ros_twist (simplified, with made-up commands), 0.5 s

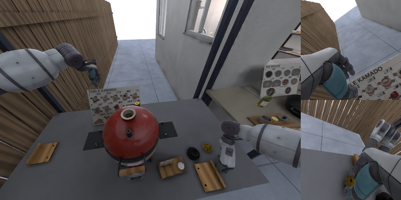R 471 -361 24, 0 0 -100, -98 22 0, 17, tips 22 31 153, 23 82 155, 9 54 93. L 721 521 352, 0 0 -100, -93 -37 0, 34, tips 22 -31 153, 34 -85 154, 9 -85 154. Base. Head 12 41. Camera 187 17 732, 74 15 -66, 20 -98 0

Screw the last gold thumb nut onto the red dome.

right_twist: {linear: {x: 0.000, y: 0.000, z: 0.000}, angular: {x: 0.00, y: 0.00, z: 0.00}}
right_gripper: {position: 0.010}
right_thumb: {thumb_x: 0.000, thumb_y: 0.008, thumb_z: 0.000}
right_index: {index_x: 0.000, index_y: -0.009, index_z: -0.001}
right_middle: {middle_x: 0.000, middle_y: 0.000, middle_z: 0.000}
left_twist: {linear: {x: 0.000, y: 0.000, z: 0.000}, angular: {x: 0.00, y: 0.00, z: 0.00}}
left_gripper: {position: 0.033}
left_thumb: {thumb_x: 0.000, thumb_y: 0.000, thumb_z: 0.000}
left_index: {index_x: 0.000, index_y: 0.000, index_z: 0.000}
left_middle: {middle_x: 0.000, middle_y: 0.000, middle_z: 0.000}
cmd_vel: {linear: {x: 0.000, y: 0.000}, angular: {z: 0.000}}
head: {pan: 0.00, tilt: 0.00}
